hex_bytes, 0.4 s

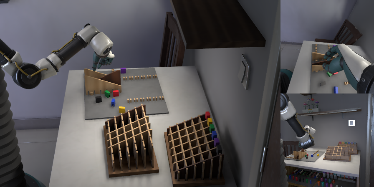R -205 914 1701, -34 93 15, 34 -3 94, 16, tips 15 31 124, 24 62 125, 6 62 125, -10 41 66, -22 39 60. Base. Camera 1067, -1 53 85, 100 1 0

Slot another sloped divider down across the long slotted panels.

957A6E9819A087D3BED61800800800800800800800800800800800800800800800800800800
